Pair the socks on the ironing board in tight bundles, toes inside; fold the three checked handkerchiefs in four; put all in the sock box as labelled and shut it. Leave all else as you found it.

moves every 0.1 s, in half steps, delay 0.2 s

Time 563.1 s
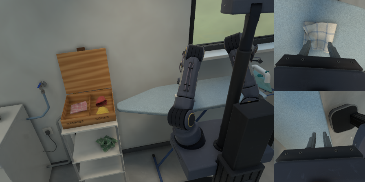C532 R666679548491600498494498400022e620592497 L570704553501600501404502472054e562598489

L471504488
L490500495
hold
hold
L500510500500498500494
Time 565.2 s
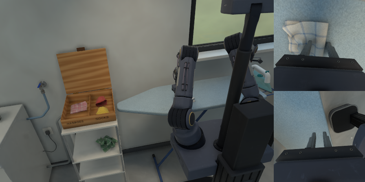C532 R666679548491600499494498400022e620592497 L564715552503600500404503471048e560602494

L498508498
L498508498
L500498498
hold
hold
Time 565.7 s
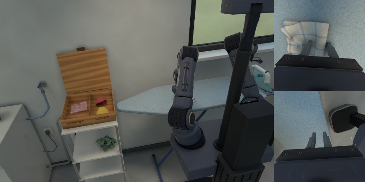C532 R666679548491600499494498400022e620591497 L564717552503600501404503472048e560603495

hold
hold
hold
hold
L498502498
hold
L500504498
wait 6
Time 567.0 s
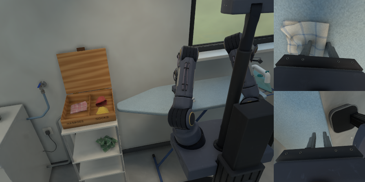C532 R666679548491600499494498400022e620592497 L564717552503600501404503472048e560603495

L498506498
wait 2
L500506498500498500496
hold
L500506498500500502492
L502506498
L504506500500500502488
L502506498
